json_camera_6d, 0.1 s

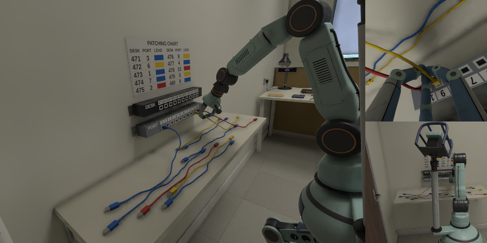R 105 -30 994, -38 69 61, -88 -46 -3, 0, tips 0 -9 147, 4 2 143, -8 4 147. Base. Camera 413, -6 -94 -33
{"arm": {"position": [0.105, -0.030, 0.994], "rotation": [-0.263, 0.552, -0.792, -0.885, -0.465, -0.030], "gripper": 0.000, "thumb": [0.000, -0.009, 0.147], "index": [0.004, 0.002, 0.143], "middle": [-0.008, 0.004, 0.147]}, "base": [0.000, 0.000, 0.000]}

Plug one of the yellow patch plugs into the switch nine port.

{"arm": {"position": [0.105, -0.030, 0.994], "rotation": [-0.263, 0.552, -0.792, -0.885, -0.465, -0.030], "gripper": 0.000, "thumb": [0.000, -0.008, 0.147], "index": [-0.002, -0.002, 0.138], "middle": [-0.007, 0.004, 0.147]}, "base": [0.000, 0.000, 0.000]}
